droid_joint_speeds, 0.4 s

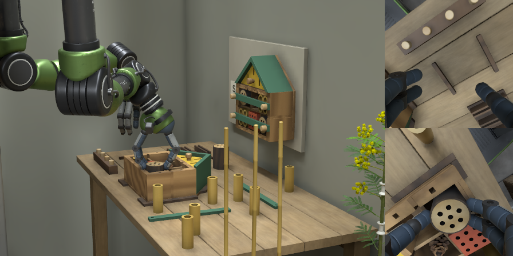R joints -46 -2 95 -37 -89 -94, 380 7 95, -3 4 -100, -76 64 5, 41, tips 0 -29 145, 12 30 146, -12 30 146. L joints 9 -6 104 -23 -64 -143, 471 320 127, 0 0 -100, 74 67 0, 67, tips 0 43 146, 12 -41 147, -12 -41 147. Torso joints 828. Base. Camera -424 -1413 555, 53 82 -22, 84 -55 -1

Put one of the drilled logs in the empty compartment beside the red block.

[0.00, 0.00, 0.01, 0.00, -0.01, -0.01, 0.65, 0.000, -0.041, 0.011, 0.000, 0.038, 0.007, 0.000, 0.038, 0.007, -0.21, 0.28, -0.28, 0.21, 0.10, -0.10, 0.46, 0.000, 0.000, 0.000, 0.000, 0.000, 0.000, 0.000, 0.000, 0.000, 0.000, 0.000, 0.000, 0.000]
